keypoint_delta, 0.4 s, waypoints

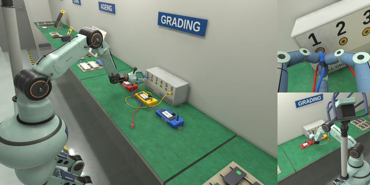R 62 592 1225, 90 21 38, 11 73 -68, 8, tips 0 -16 132, 9 5 132, -9 4 132. Base. Camera 686, 1 50 86, 100 -2 0

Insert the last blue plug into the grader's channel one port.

R503497504502518485498506495t500507496i490495493m510495494 B500500500
